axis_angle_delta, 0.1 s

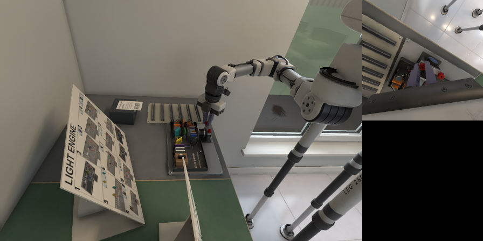R 583 -121 882, 0 0 -100, -85 53 0, 14. Base. Camera 636 575 1389, 8 -80 -60, -98 -17 10

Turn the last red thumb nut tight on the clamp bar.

position: 0.1 0.0 0.0; rotation: -0.14 -0.28 0.95 0.3; gripper: 2.4
base: 0.0 0.0 0.0
